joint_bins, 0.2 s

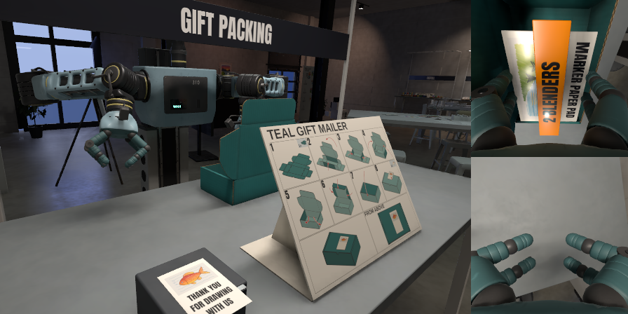R joints 79 79 -73 114 68 -86 134, 497 -400 135, 36 -22 -91, -19 -97 16, 38, tips 19 -27 111, 19 27 111, -19 27 111, -19 -27 111. L joints 92 13 -89 79 91 -92 68, 496 2 108, 0 0 -100, -100 -4 0, 99, tips 19 57 132, 19 -58 132, -19 -58 132, -19 57 132. Torso joints 599. Base. Camera 1175 -595 349, -75 61 -26, 62 78 3

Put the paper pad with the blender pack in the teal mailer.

128 128 128 128 128 128 128 87 128 128 128 128 128 128 128 128 128 128 128 128 123 128 125 128 124 133 128 192 128 128 128 128 128 128 128 128 128 128 128 128 128 128 128 128
